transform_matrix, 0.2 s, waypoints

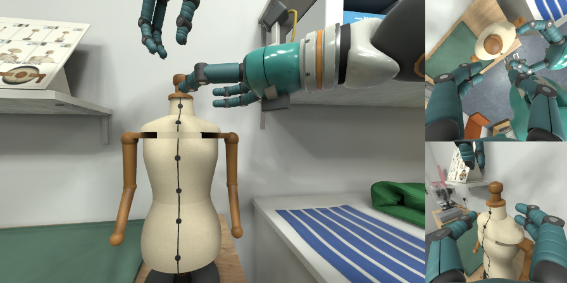R 446 73 1196, 47 88 -1, 88 -47 2, 66, tips 0 -42 145, 12 41 146, -12 41 146. L 438 138 1287, 5 0 -100, -41 -91 -2, 45, tips 0 31 145, 12 -32 146, -12 -31 147. Base. Head 10 2. Camera 198 16 1117, 98 18 -3, 18 -98 0
right matrix: -0.011 0.880 0.474 0.446 0.014 -0.474 0.880 0.073 1.000 0.016 -0.007 1.196; gripper: 0.066; thumb: 0.000 -0.042 0.145; index: 0.012 0.041 0.146; middle: -0.012 0.041 0.146
left matrix: 0.911 -0.410 0.048 0.438 -0.411 -0.912 0.002 0.138 0.043 -0.021 -0.999 1.287; gripper: 0.045; thumb: 0.000 0.031 0.145; index: 0.012 -0.032 0.146; middle: -0.012 -0.031 0.147
base: 0.000 0.000 0.000
head: 0.177 0.031

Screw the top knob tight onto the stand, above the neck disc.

right matrix: -0.010 0.881 0.473 0.435 0.013 -0.472 0.881 0.054 1.000 0.015 -0.007 1.196; gripper: 0.067; thumb: 0.000 -0.042 0.146; index: 0.012 0.040 0.146
left matrix: 0.911 -0.410 0.044 0.407 -0.411 -0.912 0.002 0.144 0.039 -0.020 -0.999 1.293; gripper: 0.046; index: 0.012 -0.031 0.146; middle: -0.012 -0.031 0.146
head: 0.175 0.031
